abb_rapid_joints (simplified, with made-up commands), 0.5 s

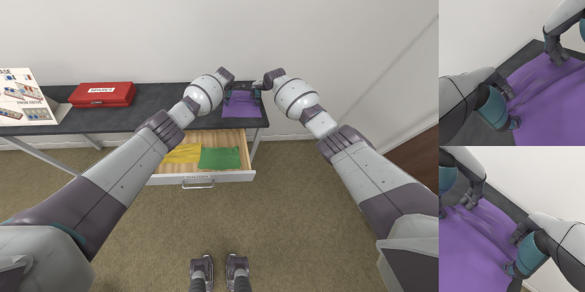R joints 70 27 -47 57 41 -53 14, 951 -264 830, 1 0 -100, 99 11 1, 46, tips 21 25 153, 30 91 154, 6 91 155. L joints 77 -1 -56 40 25 -54 34, 960 -82 829, 1 1 -100, -99 11 -1, 46, tips 21 -25 153, 30 -91 155, 6 -91 155. Torso joints 517. Base. Head -2 56. Camera 160 -2 1477, 56 -2 -83, -4 -100 0
T_ROB_R: MoveAbsJ [70.2,26.7,-47.1,56.7,41.4,-52.6,14.3], v10, fine, tool0;
T_ROB_R: g_MoveTo 45.8;
T_ROB_R: Set_thumb [21.0,24.7,153.3];
T_ROB_R: Set_index [30.2,91.0,154.5];
T_ROB_R: Set_middle [5.7,91.0,154.6];
T_ROB_L: MoveAbsJ [77.4,-1.3,-55.7,40.0,25.0,-53.9,34.0], v10, fine, tool0;
T_ROB_L: g_MoveTo 45.6;
T_ROB_L: Set_thumb [21.2,-24.9,153.5];
T_ROB_L: Set_index [29.8,-90.9,154.6];
T_ROB_L: Set_middle [5.8,-90.9,154.8];
Set_torso [517.0];
Set_base [0.0,0.0,0.0];
Set_head [-2.1,56.0];

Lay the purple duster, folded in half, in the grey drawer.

T_ROB_R: MoveAbsJ [69.7,26.6,-47.1,56.4,41.2,-51.9,14.3], v20, fine, tool0;
T_ROB_R: g_MoveTo 46.1;
T_ROB_R: Set_thumb [21.1,24.4,153.3];
T_ROB_R: Set_index [30.1,91.1,154.4];
T_ROB_R: Set_middle [5.8,90.9,154.6];
T_ROB_L: MoveAbsJ [78.7,-1.5,-60.0,37.9,28.2,-51.8,35.4], v40, fine, tool0;
T_ROB_L: g_MoveTo 46.0;
T_ROB_L: Set_thumb [21.4,-25.1,153.5];
T_ROB_L: Set_index [29.8,-91.0,154.6];
T_ROB_L: Set_middle [5.8,-91.0,154.7];
Set_base [0.0,0.2,0.0];
